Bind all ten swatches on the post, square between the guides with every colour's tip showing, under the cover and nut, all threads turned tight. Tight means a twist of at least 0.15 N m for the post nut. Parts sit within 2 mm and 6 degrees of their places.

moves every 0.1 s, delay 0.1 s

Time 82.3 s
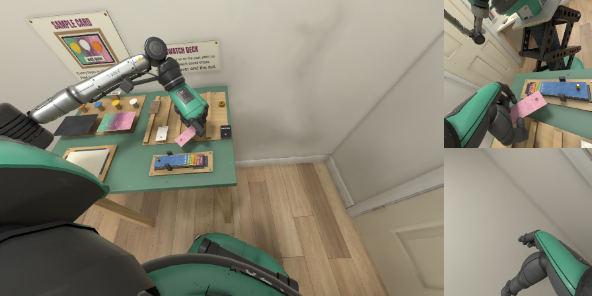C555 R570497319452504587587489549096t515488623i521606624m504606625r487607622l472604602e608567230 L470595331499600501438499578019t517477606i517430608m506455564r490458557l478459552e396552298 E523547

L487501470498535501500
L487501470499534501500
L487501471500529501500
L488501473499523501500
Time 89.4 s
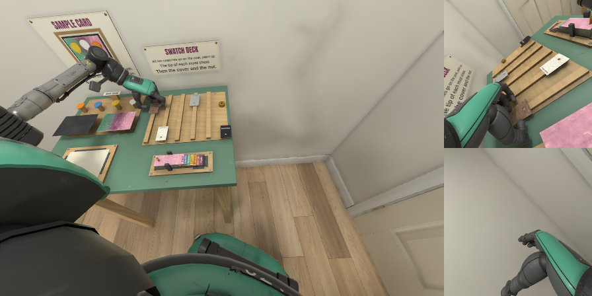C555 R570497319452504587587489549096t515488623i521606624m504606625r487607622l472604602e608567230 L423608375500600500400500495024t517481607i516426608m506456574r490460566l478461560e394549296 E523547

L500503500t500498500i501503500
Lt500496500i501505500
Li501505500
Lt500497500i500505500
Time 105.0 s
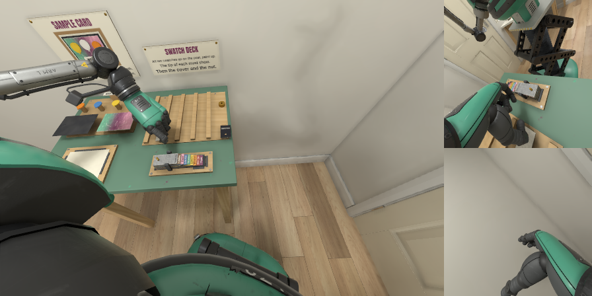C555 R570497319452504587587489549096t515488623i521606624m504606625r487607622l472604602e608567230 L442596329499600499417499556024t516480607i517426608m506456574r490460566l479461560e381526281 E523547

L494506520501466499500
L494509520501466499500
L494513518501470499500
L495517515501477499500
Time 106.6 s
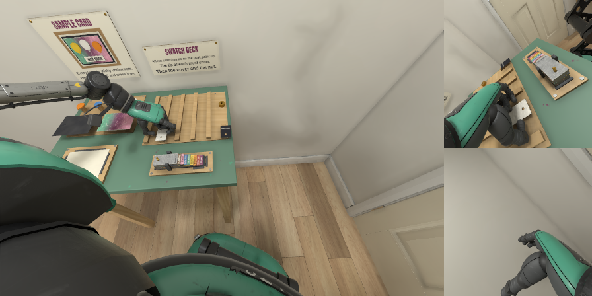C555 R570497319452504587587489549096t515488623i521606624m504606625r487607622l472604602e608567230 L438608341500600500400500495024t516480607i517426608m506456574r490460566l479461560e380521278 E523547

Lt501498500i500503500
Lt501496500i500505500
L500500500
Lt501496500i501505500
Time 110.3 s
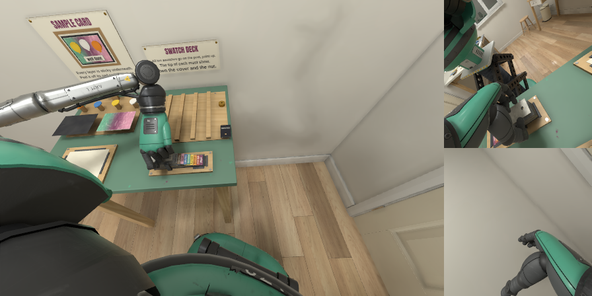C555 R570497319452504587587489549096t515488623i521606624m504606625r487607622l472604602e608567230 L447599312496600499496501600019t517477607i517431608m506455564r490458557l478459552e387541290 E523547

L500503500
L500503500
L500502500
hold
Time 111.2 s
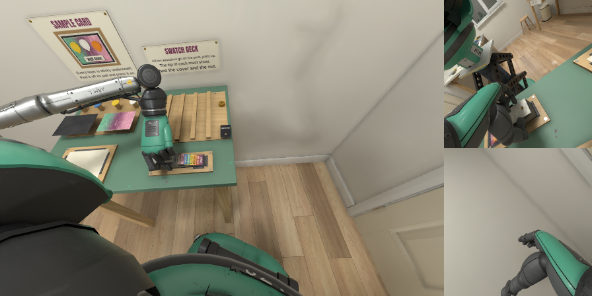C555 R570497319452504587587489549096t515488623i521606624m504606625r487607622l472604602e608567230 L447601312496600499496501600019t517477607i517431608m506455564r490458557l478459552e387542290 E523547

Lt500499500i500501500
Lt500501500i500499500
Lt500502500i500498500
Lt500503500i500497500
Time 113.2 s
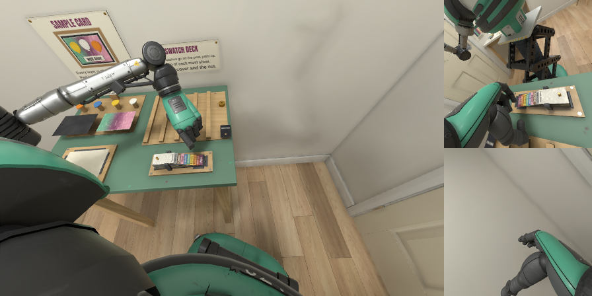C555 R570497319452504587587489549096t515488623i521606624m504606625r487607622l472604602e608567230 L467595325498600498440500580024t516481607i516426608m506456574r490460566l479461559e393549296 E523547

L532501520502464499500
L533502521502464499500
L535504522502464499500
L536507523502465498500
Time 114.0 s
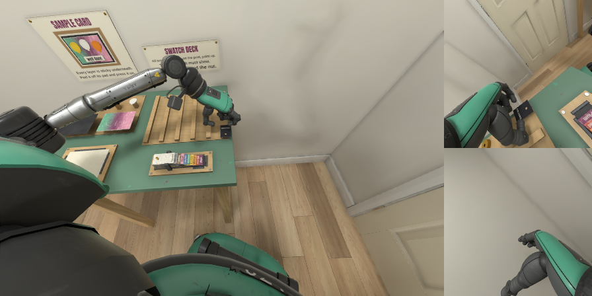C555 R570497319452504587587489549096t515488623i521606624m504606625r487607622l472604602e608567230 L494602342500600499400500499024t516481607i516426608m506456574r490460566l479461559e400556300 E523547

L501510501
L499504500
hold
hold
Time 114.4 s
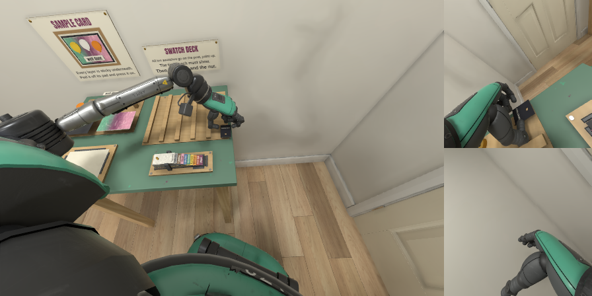C555 R569497319452504587587489549096t515488623i521606624m504606625r487607622l472604602e608567230 L495605343500600500400500498024t516481607i516426608m506456574r490460566l479461559e401557300 E523547

L500504499
L500508498
L501509498
L501507499
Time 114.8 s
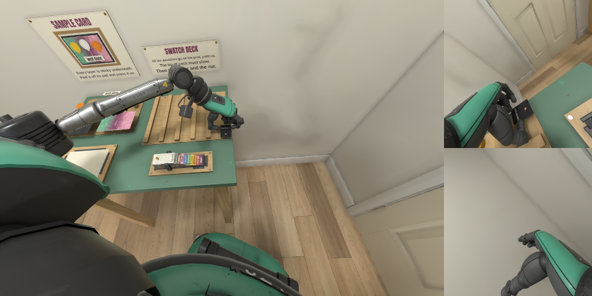C555 R570497319452504587587489549096t515488623i521606624m504606625r487607622l472604602e608567230 L495607342500600500400500498024t516481607i516426608m506456574r490460566l479461559e401558300 E523547

L500505499
L500503499t500498500i500503500
L500501500t501496500i501505500
Li501505500
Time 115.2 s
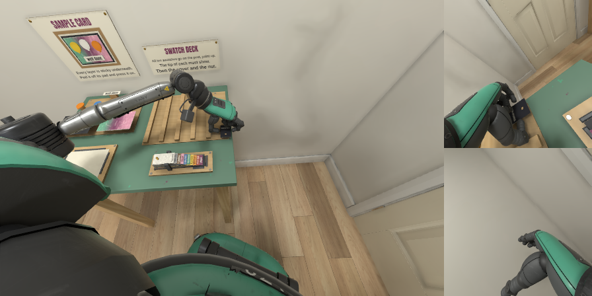C555 R570497319452504587587489549096t515488623i521606624m504606625r487607622l472604602e608567230 L495609342500600500400500498023t516480607i516427608m506456574r490460566l479461559e401558299 E523547

Li501505500
Lt500501499i500501499
Lt500499499i500503499m500500499r500500499
Lt500497499i501503498m500500497r500500497l500500497
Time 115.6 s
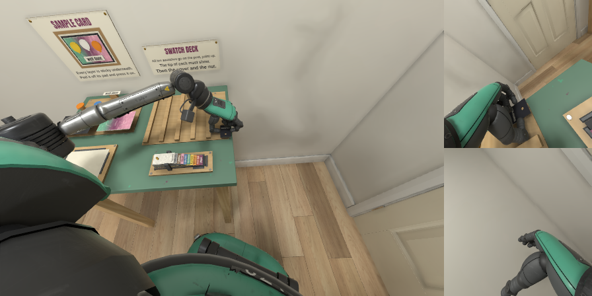C555 R570497319452504587587489549096t515488623i521606624m504606625r487607622l472604602e608567230 L495609342500600500400500498020t517478606i517431608m506456574r490460566l479461559e401558299 E523547

L500498500i500503499
L500495500t500496499i501504499m500500497r500500497l501500497
L499487499m500500497r500500497l501499498
L498478498500502500500m500500497r500500497l501499498
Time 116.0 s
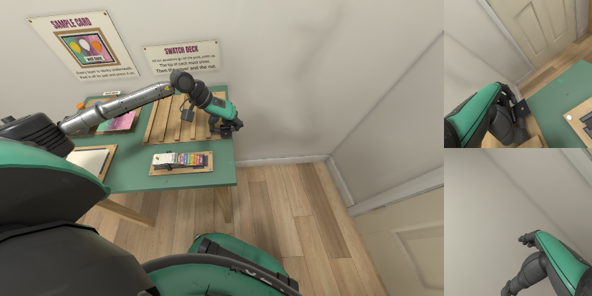C555 R570497319452504587587489549096t515488623i521606624m504606625r487607622l472604602e608567230 L495608342500600500400500498019t517477607i517431608m506456571r490460563l479461556e401558299 E523547

L492472494500509500500m500500497r500500497l500500498
L485472489500517500500i500505498m500500497r500499497l500500498
L476479484500525501500
L470488480499531501500m500499497l500499499
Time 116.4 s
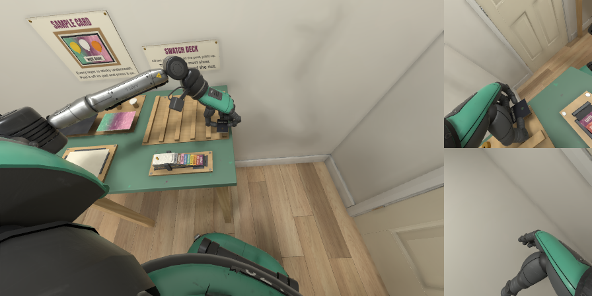C555 R570497319452504587587489549096t515488623i521606624m504606625r487607622l472604602e608567230 L492598340500600500400500509018t517477607i517431608m506456567r490460560l479460554e399554299 E523547

L468495478498534501500
L469499479498535501500r500499499l500499499
L470501480499535502500
L470501480499536502500
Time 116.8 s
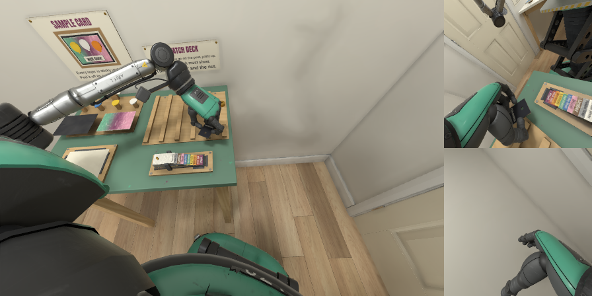C555 R570497319451504587587489549096t515488623i521606624m504606625r487607622l472604602e608567230 L480595331499600500414499551019t517477607i517431608m506455564r490459558l479459553e396551298 E523547

L470501479498536502500
L470501479498535501500
L469502478498535501500
L468502478499534502500
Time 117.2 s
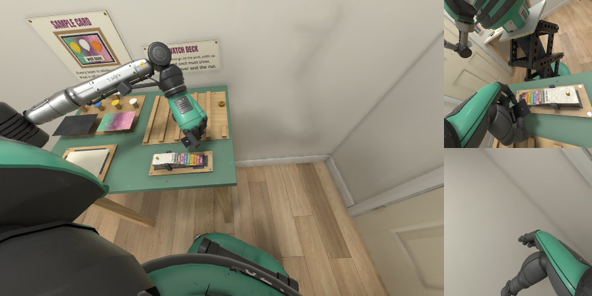C555 R570497319452504587587489549096t515488623i521606624m504606625r487607622l472604602e608567230 L468595323498600500449499586019t517477607i517431608m506455564r490459558l478459552e394550297 E523547

L469501478499529502500
L473501481499522502500
L480501486499515501500
L487501491499509501500
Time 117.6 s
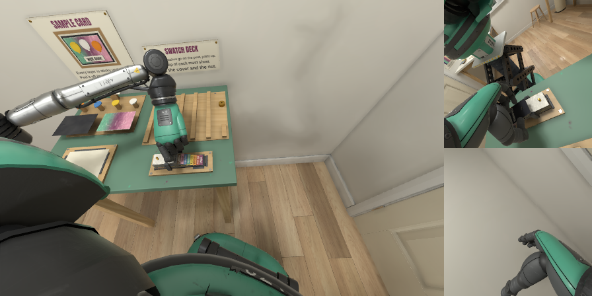C555 R570497319451504587587489549096t515488623i521606624m504606625r487607622l472604602e608567230 L456596315496600500487499599019t517477607i517431608m506455564r490459558l478459552e391546294 E523547

L493500495
hold
L500500500500500500500
L500500500
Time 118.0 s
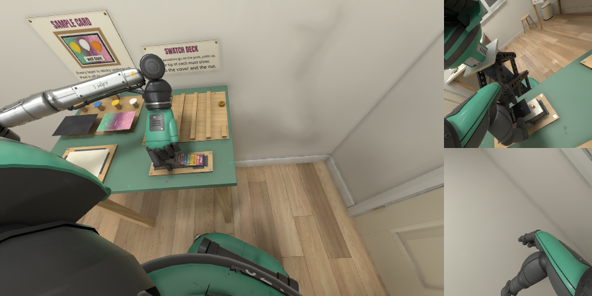C555 R570497319452504587587489549096t515488623i521606624m504606625r487607622l472604602e608567230 L452596312495600500495500600019t517477607i517431608m506455564r490459558l478459552e389544292 E523547

L499500500
L495501499500501500500
L491503499500502500500
L489505499500502500500
L489505499500502500500
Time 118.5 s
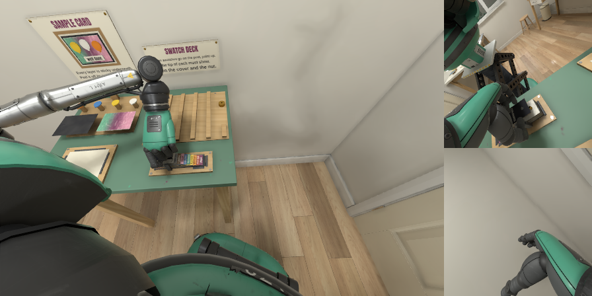C555 R570497319452504587587489549096t515488623i521606624m504606625r487607622l472604602e608567230 L450597312496600500496500600019t517477607i517431608m506455564r490459558l478459552e388543292 E523547

L492505500
L496504500
L499503500
L500503500
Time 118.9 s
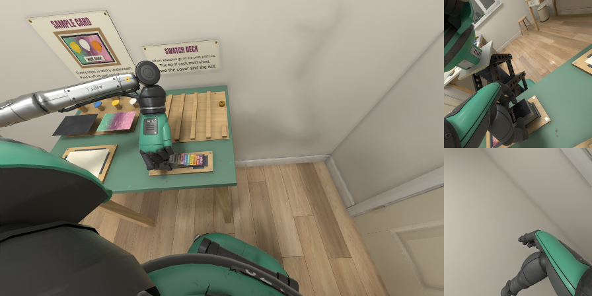C555 R570497319452504587587489549096t515488623i521606624m504606625r487607622l472604602e608567230 L447599312496600500498500600019t517477607i517431608m506455564r490459558l478459552e387541290 E523547

L500503500
L500503500
hold
hold
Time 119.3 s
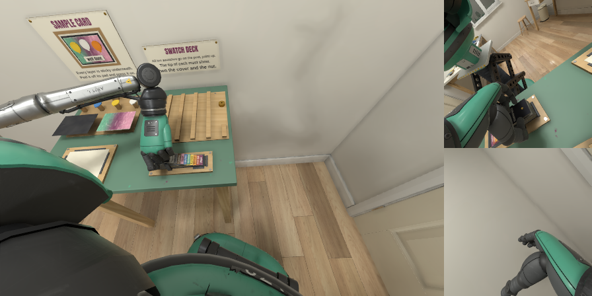C555 R570497319452504587587489549096t515488623i521606624m504606625r487607622l472604602e608567230 L447600312495600500498500600019t517477607i517431608m506455564r490459558l478459552e387542290 E523547

hold
L500501500
L500503500
L500503499
L500503499t499498499i501504499r500499499
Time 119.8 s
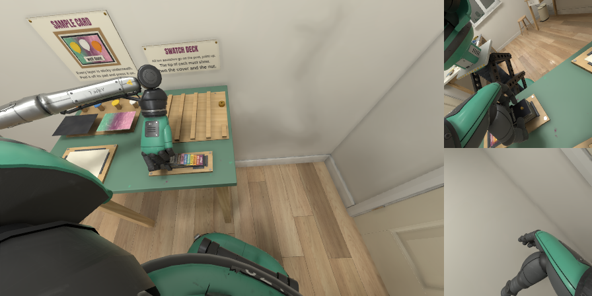C555 R570497319452504587587489549096t515488623i521606624m504606625r487607622l472604602e608567230 L447601312496600500498500600019t517477607i517431608m506455564r490459558l478459552e387542290 E523547

Lt499499500i500501500r500499500
Lt500501500i500499500r500501500
Lt500502500i500498500r500501500
Lt500503500i500497500
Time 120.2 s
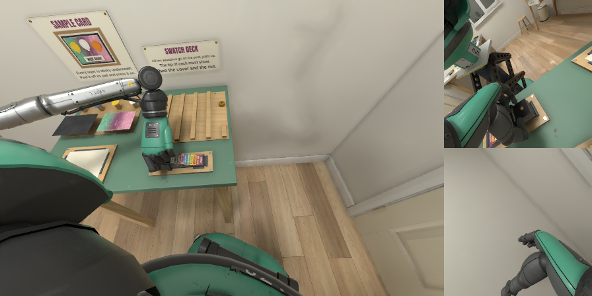C555 R570497319452504587587489549096t515488623i521606624m504606625r487607622l472604602e608567230 L447602312495600500498500600020t517477607i517431608m506455564r491459558l478459552e387542290 E523547

Lt500503500i500496500m500501503r500500502l500500502
Li499497500m500501506l500501504
Lm500500506r500501506l500501503
L500499500m500500506
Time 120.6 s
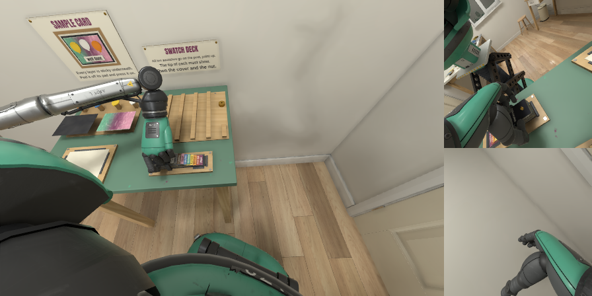C555 R570497319452504587587489549096t515488623i521606624m504606625r487607622l472604602e608567230 L447602312495600500498500600024t517481607i516426608m506456568r491459560l478460555e387542290 E523547

L500497500m500500504r499500504l500500502
L500493500t499499499r499500502
L500486500m500500502r500500502
L501479500r500500502l500500502
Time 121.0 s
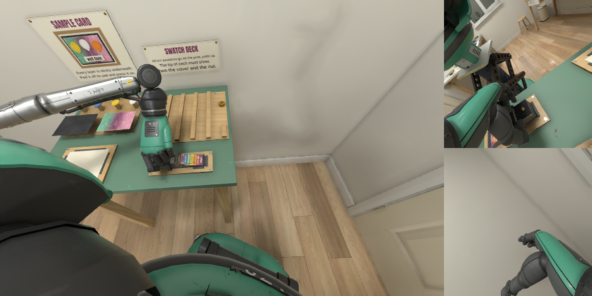C555 R570497319452504587587489549096t515488623i521606624m504606625r487607622l472604602e608567230 L447599312496600500498500600024t516480606i516426608m506456573r490460565l478460557e387541290 E523547

L503476504500497500500
L505479508500493500500
L509486515500487499500l501501501
L512492518500483499500
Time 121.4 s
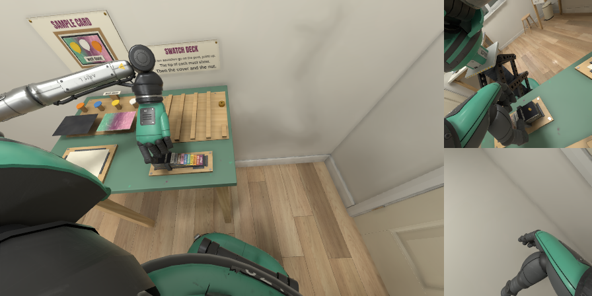C555 R570497319452504587587489549096t515488623i521606624m504606625r487607622l472604602e608567230 L449591314496600500491500600024t516480606i516426608m506456574r490460566l478460559e387541291 E523547

L511496516500486500500
L508499512500491500500
L504500506
hold
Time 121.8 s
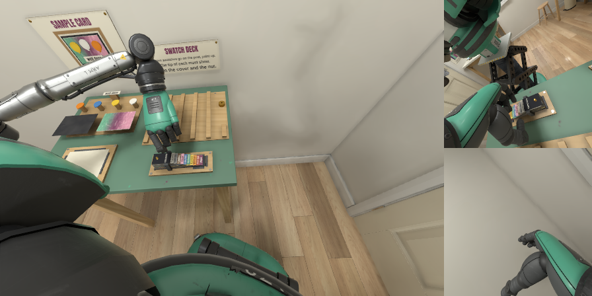C555 R570497319452504587587489549096t515488623i521606624m504606625r487607622l472604602e608567230 L453590320496600499474500597024t516480606i516426608m506456574r490460566l479461559e389543293 E523547

L500500500501500500500
hold
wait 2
Lt501502504i500497505m500500504
Lt501510513i501487514m499495522
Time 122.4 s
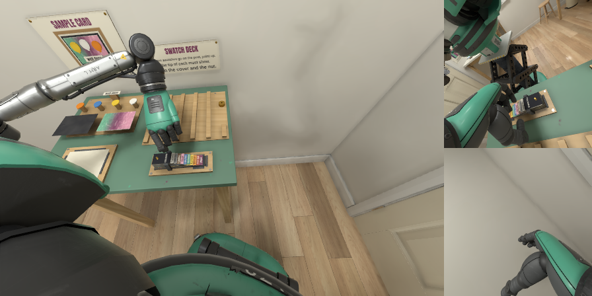C555 R570497319452504587587489549096t515488623i521606624m504606625r487607622l472604602e608567230 L453590320496600500474499597024t516480606i516426608m506456574r490460566l479461559e389543293 E523547

Lt502521517i503476516m498472544
Lt499528512i504474509m499449544
Lt499522504i505486503m500448527
Lt499511501i505496501m502462508
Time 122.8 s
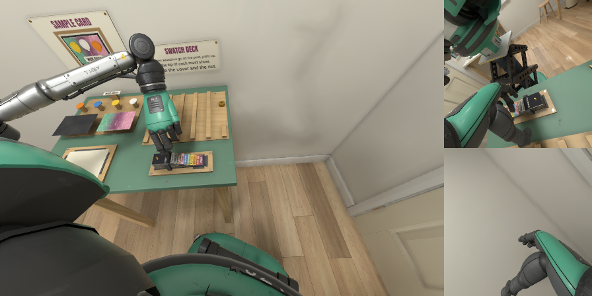C555 R570497319452504587587489549096t515488623i521606624m504606625r487607622l472604602e608567230 L453590320496600500474499597067t518500623i518402625m504433617r490460566l479461559e389543293 E523547

Lt499504500i504497500m502482501
Lt499502500m501492500
hold
hold
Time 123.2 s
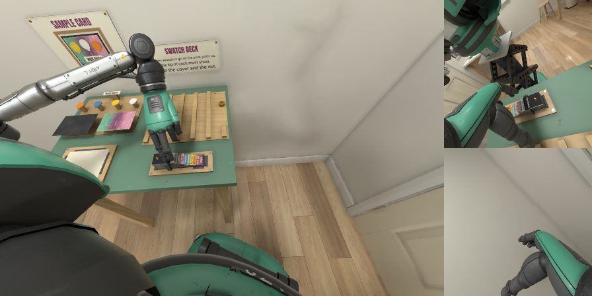C555 R570497319452504587587489549096t515488623i521606624m504606625r487607622l472604602e608567230 L453590320496600500474499597096t516512623i524395624m506394626r490460566l479461559e389543293 E523547

Rt518509502i501507497m500503500r500501500
Rt548539497i502520490m500516497r499508497l499502499
Rt559569479i504529482m500529491r498521491l496506496
Rt538589459i505531476m500538481r497526486l492512490
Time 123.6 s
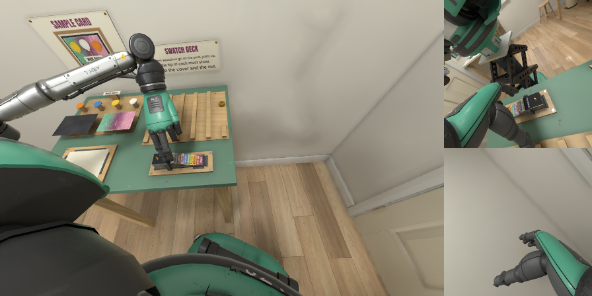C555 R569497319452504587587489549094t548508624i522617619m504616624r487611620l471605602e608567230 L453590320496600500474499597096t515512623i524395624m506394626r490460566l479461559e389543293 E523547

Rt500580455m501530481r496527481l491514487
Rt482551468m501515488l492513486
Rt483523486i500503496m500505495r498506495l495507493
Rt491505499i497493507m500493505r500498502
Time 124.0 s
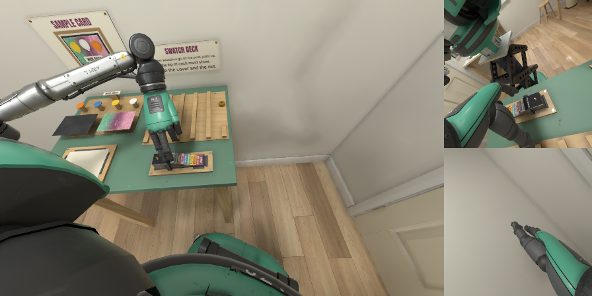C555 R570497319452504587587489549032t564598577i526640602m505650605r483641601l462618591e608567230 L453590320496600500474499597096t515512623i524395624m506394626r490460566l479461559e389543293 E523547

Rt495489509i491463523m499457520r501476516l499497502
Rt488473513i492430525m500410506r504426513l505460516
Rt478460508i495421514m502406468r506405477l514426499
Rt468455498i499448502m502439451r506428450l516427469
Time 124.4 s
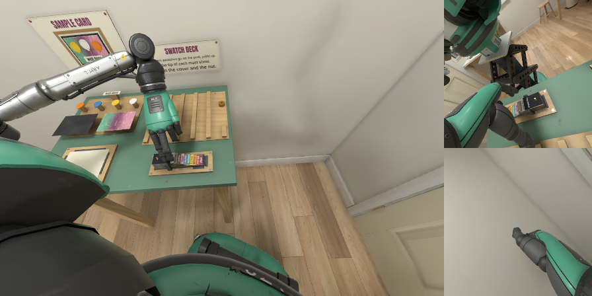C555 R570497319452504587587489549000t552584587i517590628m504583622r485591621l464597602e608567230 L453590320496600500474499597096t515512623i524395624m506394626r490460566l479461559e389543293 E523547

Rt475469494i499477497m502480463r503471452l505458457
Ri500493498l505490470
Rt495494497m500499496r500500493l504500492
Rt498498499l501500496 L500499501t500498501i500503501m500503500
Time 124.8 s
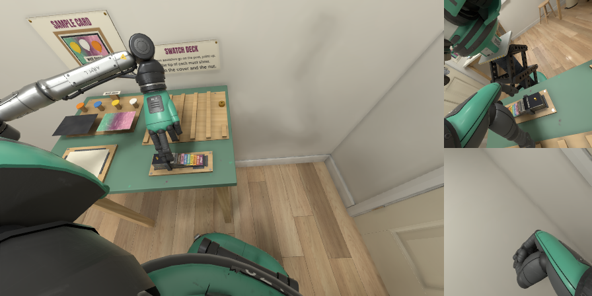C555 R569497319452504587587489549000t523547583i517552626m506544576r490540568l477538562e608567230 L453590320496600500474499597096t515512623i524395624m506394626r490460566l479461559e389543293 E523547

Rt498497498i500496499r500500499 L504499507500497500500t500492501i500508501m500508500
Rt498498498i500496499l500501498 L510500515500494500500t500488501i500512501m500511500
Ri500497499 L519500529500486500500t500486501i500511500m500511500
L527500541501478499500i500510500m500512500
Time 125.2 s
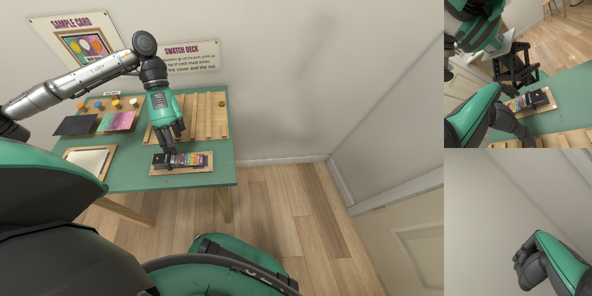C555 R570497319452504587587489549000t521544580i517548624m506544574r490540566l478539560e608567231 L457590326496600499465500594081t515501625i524407626m506405625r490460566l479461559e393547297 E523547

L532500548501470499500i500511500m500512500
L533500550501466499500t499498498i500511500m500512500
L533500550502463499500t499493499i500510500m500512500
L532500549502462499500t500490500i500511500m500512500
